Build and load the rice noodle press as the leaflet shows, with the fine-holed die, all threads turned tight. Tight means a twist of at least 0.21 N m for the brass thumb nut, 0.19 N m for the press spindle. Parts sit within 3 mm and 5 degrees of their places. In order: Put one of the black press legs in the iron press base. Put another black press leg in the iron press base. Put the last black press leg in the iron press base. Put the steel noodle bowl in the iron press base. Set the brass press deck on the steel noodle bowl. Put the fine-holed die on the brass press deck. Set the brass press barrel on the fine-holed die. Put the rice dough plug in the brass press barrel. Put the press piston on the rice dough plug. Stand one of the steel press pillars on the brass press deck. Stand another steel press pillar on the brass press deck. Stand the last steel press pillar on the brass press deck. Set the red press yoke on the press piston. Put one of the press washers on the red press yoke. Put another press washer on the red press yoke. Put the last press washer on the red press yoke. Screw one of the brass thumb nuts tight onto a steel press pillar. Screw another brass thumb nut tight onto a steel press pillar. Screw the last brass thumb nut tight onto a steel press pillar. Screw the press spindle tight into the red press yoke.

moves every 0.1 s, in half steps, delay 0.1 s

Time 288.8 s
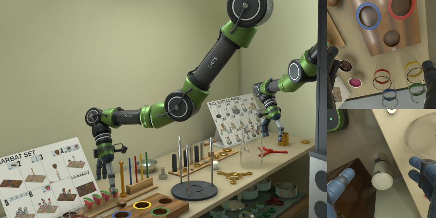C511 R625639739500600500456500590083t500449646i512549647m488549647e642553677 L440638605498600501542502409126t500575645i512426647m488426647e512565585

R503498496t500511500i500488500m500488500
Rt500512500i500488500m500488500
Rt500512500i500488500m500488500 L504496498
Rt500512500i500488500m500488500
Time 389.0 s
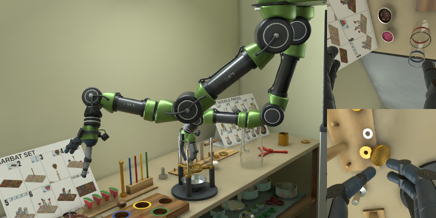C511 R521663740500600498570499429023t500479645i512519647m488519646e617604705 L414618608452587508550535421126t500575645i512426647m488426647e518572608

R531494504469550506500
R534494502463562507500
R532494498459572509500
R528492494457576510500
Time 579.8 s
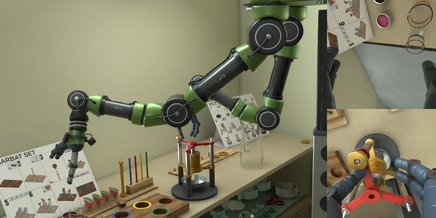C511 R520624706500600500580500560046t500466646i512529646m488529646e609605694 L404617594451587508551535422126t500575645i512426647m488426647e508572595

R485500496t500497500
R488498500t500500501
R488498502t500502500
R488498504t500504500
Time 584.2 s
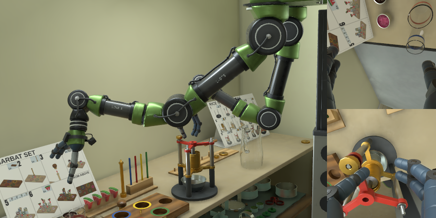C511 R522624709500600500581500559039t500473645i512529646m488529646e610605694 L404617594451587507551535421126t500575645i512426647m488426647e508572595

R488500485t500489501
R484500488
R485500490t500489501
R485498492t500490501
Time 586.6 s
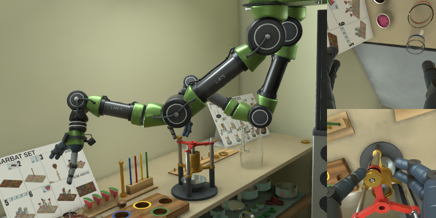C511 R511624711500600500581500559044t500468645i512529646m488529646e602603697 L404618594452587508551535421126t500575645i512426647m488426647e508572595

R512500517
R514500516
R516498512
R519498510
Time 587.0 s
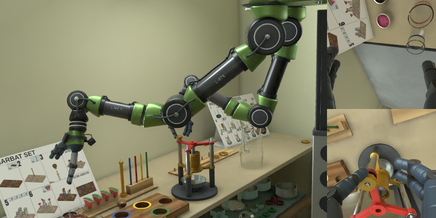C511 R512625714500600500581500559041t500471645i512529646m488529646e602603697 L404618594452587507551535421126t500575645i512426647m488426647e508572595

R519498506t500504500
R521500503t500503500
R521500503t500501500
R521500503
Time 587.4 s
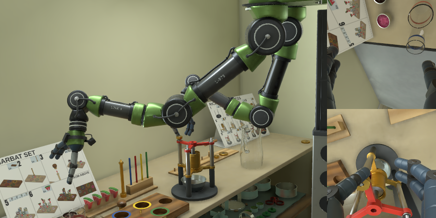C511 R515624715500600500581500559038t500474645i512529646m488529646e604603697 L404618594452587507551535421126t500575645i512426647m488426647e508572595

R519500504t500499500
R518500500t500498500
R518500496t500497500
R519500492
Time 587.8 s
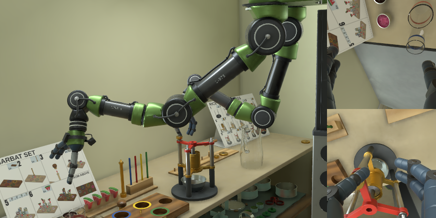C511 R517624715500600500581500559039t500473645i512529646m488529646e606604697 L404617594451587507551535421126t500575645i512426647m488426647e508572595

R519500490t500497500
R519500490t500496501
R517500490t500495501
R517500488
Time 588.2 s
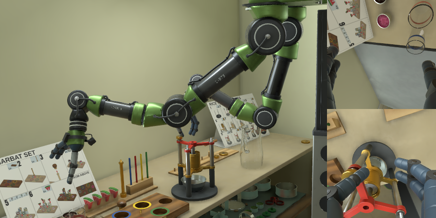C511 R520624714500600500581500558040t500472645i512529646m488529646e608604696 L404617594451587507551535421126t500575645i512426647m488426647e508572595

R512500486t500495501
R508500483t500495501
R506502481
R503502479t500494501
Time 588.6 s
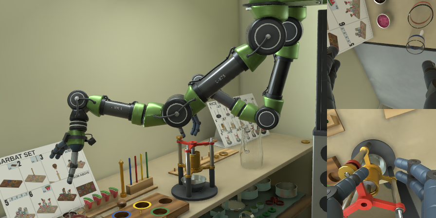C511 R521624713500600500581500558040t500472645i512529646m488529646e609605695 L404617594451587507551535421126t500575645i512426647m488426647e508572595

R503502479t500493501
R503502479t500492501
R500500482t500491501
R496500482t500491501
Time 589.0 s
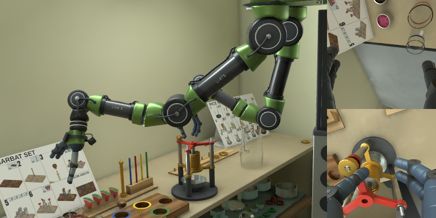C511 R522624710500600500581500559040t500472645i512529646m488529646e610605695 L404617594451587507551535421126t500575645i512426647m488426647e508572595

R492500485t500490501
R488500485
R486500486t500489501
R484500488
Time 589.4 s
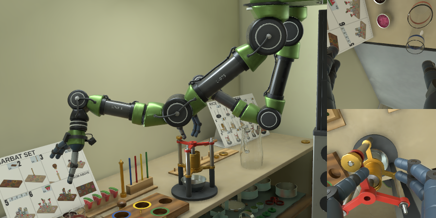C511 R521624708500600500581500559040t500472645i512529646m488529646e610605694 L405617594451587507551535421126t500575645i512426647m488426647e508572595

R485500490t500489501
R485500492t500492501
R485498496
R488498500t500499500
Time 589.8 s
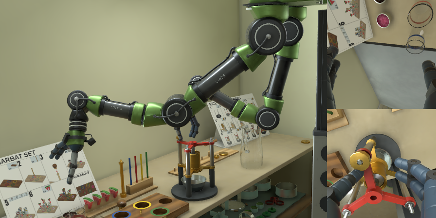C511 R519625706500600500581500559050t500462646i512529646m488529646e609605694 L404618594451587507551535422126t500575645i512426647m488426647e508572595

R488498502t500501500
R488498502t500503500
R488498502t500505500
R488500502t500506499
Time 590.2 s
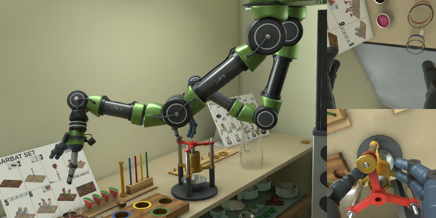C511 R516625706500600500581500559049t500462646i512529646m488529646e607604694 L404618594451587507551535421126t500575645i512426647m488426647e508572595

R488500504t500506499
R491500507t500506499
R491498511
R494498515t500505499
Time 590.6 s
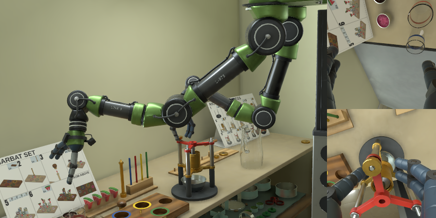C511 R514625706500600500581500559045t500467646i512529646m488529646e605604695 L404618594452587508551535422126t500575645i512426647m488426647e508572595

R492498517
R494500517
R494500517t500506499
R498500516
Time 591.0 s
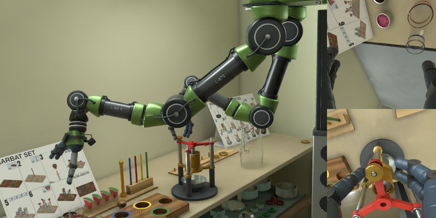C511 R512625708500600500581500559045t500467645i512529646m488529646e603603696 L404618594452587508551535422126t500575645i512426647m488426647e508572595

R502500516
R506498515t500506500
R508498517
R508498517
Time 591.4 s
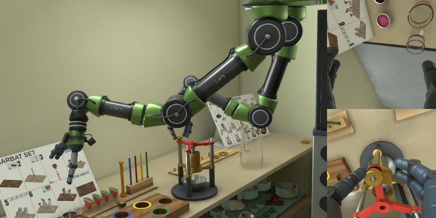C511 R511625710500600500581500559044t500468646i512529646m488529646e602603696 L404618594452587508551535421126t500575645i512426647m488426647e508572595

R508500519t500507499
R510500517
R514500514
R516500512
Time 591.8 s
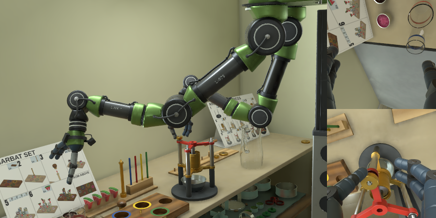C511 R512625713500600500581500559042t500470646i512529646m488529646e602603697 L404618594452587508551535421126t500575645i512426647m488426647e508572595

R519500510
R519500508
R519500506
R519500506
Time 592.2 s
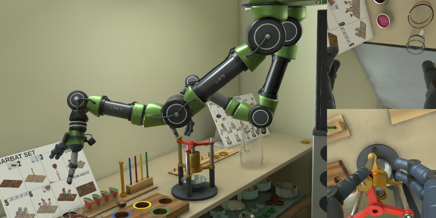C511 R514625714500600500581500559040t500472646i512529646m488529646e603603697 L404618594452587507551535421126t500575645i512426647m488426647e508572595

R519500506t500501499
R520500501
R520500497t500499499
R520498495t500499500
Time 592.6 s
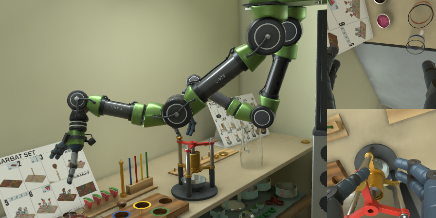C511 R516625715500600500581500559039t500473645i512529646m488529646e605603697 L404618594452587507551535421126t500575645i512426647m488426647e508572595

R519498493t500498500
R519500493t500497500
R519500492t500496501
R519500492t500496501
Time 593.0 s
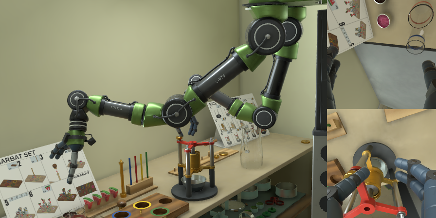C511 R519625715500600500581500558040t500472644i512529646m488529646e607604696 L404617594451587507551535421126t500575645i512426647m488426647e508572595

R515500488t500496501
R512500486t500496501
R508500483t500496501
R508500481t500495501
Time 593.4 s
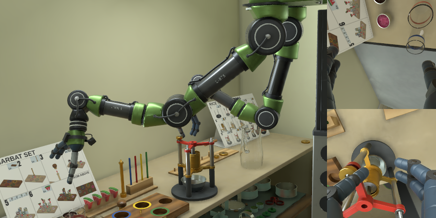C511 R521625714500600500581500558040t500471645i512529646m488529646e609604696 L404617594451587507551535421126t500575645i512426647m488426647e508572595

R508500481
R506502481t500493501
R504502481
R500502482t500492501
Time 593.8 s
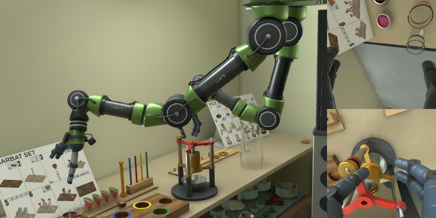C511 R522625711500600500581500559040t500472645i512529646m488529646e610605695 L404617594451587507551535421126t500575645i512426647m488426647e508572595

R496500482t500492502
R492500483t500491502
R490500483t500490502
R488500483t500489502
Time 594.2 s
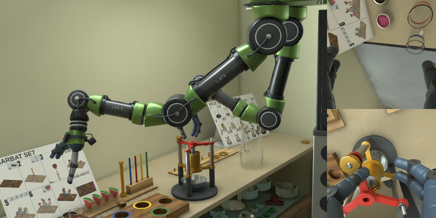C511 R522625709500600500581500559039t500473645i512529646m488529646e610605694 L404617594451587507551535421126t500575645i512426647m488426647e508572595

R501500504
Rt500488501
hold
hold
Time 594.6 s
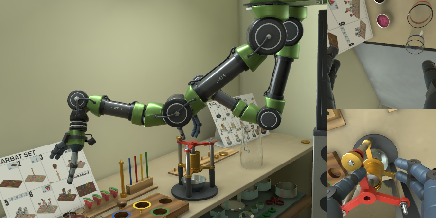C511 R522625708500600500580500560045t500466646i512529646m488529646e610605694 L404617594451587508551535422126t500575645i512426647m488426647e508572595

Rt500495500
Rt500496500
R497500506500498500500t500503500i500497500m500496500
R499500506500486502500t500505499
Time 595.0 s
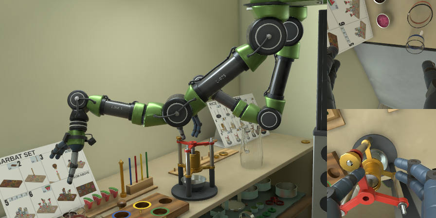C511 R522625708500600500580500560047t500465646i512529646m488529646e611605694 L404617594451587508551535422126t500575645i512426647m488426647e508572595

R497500504500474502500t500506499
R489500495500464500500t500506499
R478498485500460500500t500504500i500498500m500499500
R465498480500458500500t500506499i500495499m500496499
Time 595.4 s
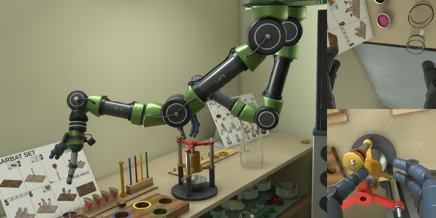C511 R520625708500600500570500571036t500472645i512526646m488525646e609605695 L404618594452587507551535421126t500575645i512426647m488426647e508572595

R456498484500458500500t500507499i500493499m500493499
R449498494500458500500t500498501i500501501m500501501
R444496507500458502500m500503501
R440498520500458502500t500494502i500504501
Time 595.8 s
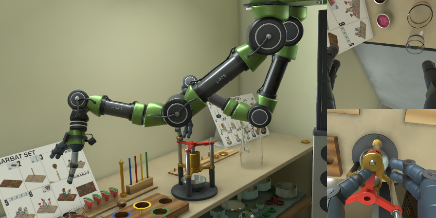C511 R514625705500600500551500586030t500475645i512522646m488522646e601602697 L405617594451587508551535422126t500575645i512426647m488426647e508572595

R452500520500458500500i500502500
R484500504500458500500t500499500
R513498488500462500500t500501499
R524498483500472502500
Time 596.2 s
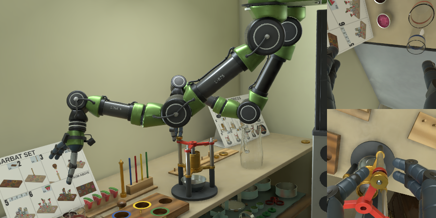C511 R507625708500600500530500596036t500472646i512525647m488525647e591598700 L404618594452587507551535421126t500575645i512426647m488426647e508572595

hold
hold
hold
hold
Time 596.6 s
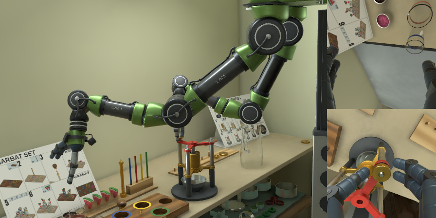C511 R509625706499600500520500598035t500473645i512525647m488525647e591598699 L404617594451587508551535422126t500575645i512426647m488426647e508572595

hold
hold
hold
R506496499
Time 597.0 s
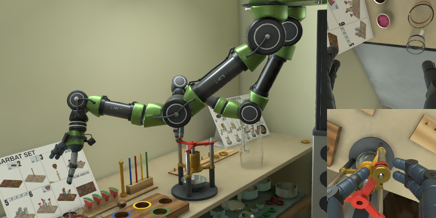C511 R509625706499600500521500598035t500473645i512525647m488525647e591598699 L404618594452587507551535421126t500575645i512426647m488426647e508572595

hold
hold
hold
Rt500504500i500495500m500495500
hold
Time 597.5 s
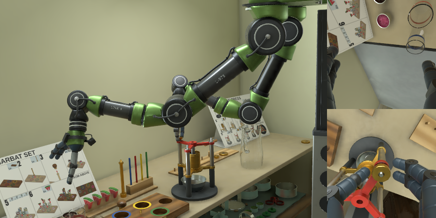C511 R509625706499600500521500598035t500473645i512525647m488525647e591598699 L404618594452587507551535421126t500575645i512426647m488426647e508572595

Rt500504500i500495500m500495500
Rt500504500i500495500m500495500
Rt500499500i500495500m500495500
Rt500499500i500495500m500495500
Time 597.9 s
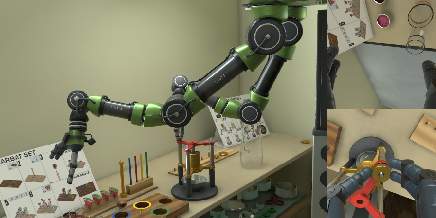C511 R509625706499600500521500598025t500477645i512519647m488519647e591598699 L404618594451587508551535421126t500575645i512426647m488426647e508572595

Ri500494500m500500499
Ri500495500
Ri500494500m500501500
Rt500506498i500496498m500495499
Rt500513496i500491496m500489497
Rt500514495i500490495m500488496
Rt500515495i500488495m500487496
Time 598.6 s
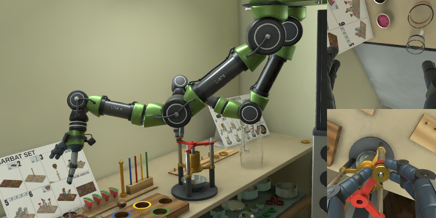C511 R509625706499600500521500598020t500478645i512512646m488517646e591598699 L404618594452587507551535421126t500575645i512426647m488426647e508572595

Rt500517493i500487494m500485494
Rt500517493m500484494
Rt500519492i500486494m500482493
Rt500521491i500485493m500480492
Rt500524489i500483492m500478490
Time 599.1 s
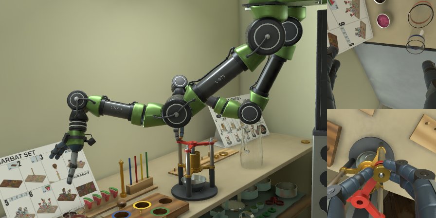C511 R509625706499600500521500598017t500480644i512511645m488517646e591598699 L404618594452587507551535421126t500575645i512426647m488426647e508572595

Rm500477490
R504498501500512500500t500524489i500483492
R504498501500528500500
R504498501498542500500
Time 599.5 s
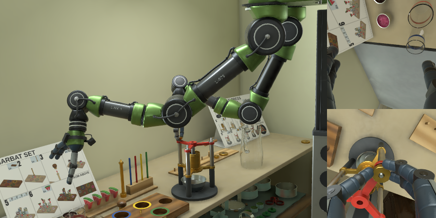C511 R509625706500600500522500598016t500480644i512510645m488517646e592599699 L404618594452587507551535421126t500575645i512426647m488426647e508572595

R504496501498550500500
R504496499498552500500
R504496499500552500500
R504496499500552502500
